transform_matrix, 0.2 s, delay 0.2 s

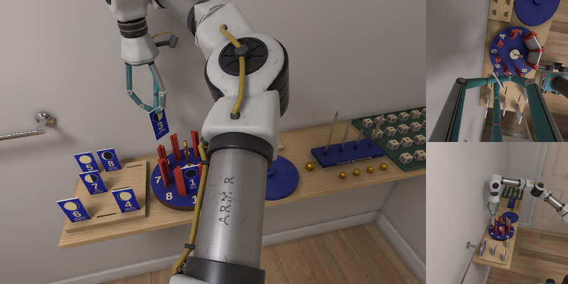R 719 -246 229, 5 -1 -100, -90 43 -5, 0, tips 0 -5 198, 8 4 199, -4 1 198. Base. Camera 101 -262 592, 75 -17 -64, -27 -96 -7
matrix: -0.430 -0.901 0.053 0.719 -0.903 0.430 -0.012 -0.246 -0.012 -0.053 -0.999 0.229; gripper: 0.000; thumb: 0.000 -0.005 0.198; index: 0.008 0.004 0.199; middle: -0.004 0.001 0.198
base: 0.000 0.000 0.000

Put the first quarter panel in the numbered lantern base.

matrix: 0.329 -0.944 -0.012 0.666 -0.944 -0.329 -0.024 -0.362 0.018 0.019 -1.000 0.241; gripper: 0.024; thumb: 0.000 0.012 0.191; index: -0.018 -0.010 0.186; middle: 0.019 -0.011 0.186
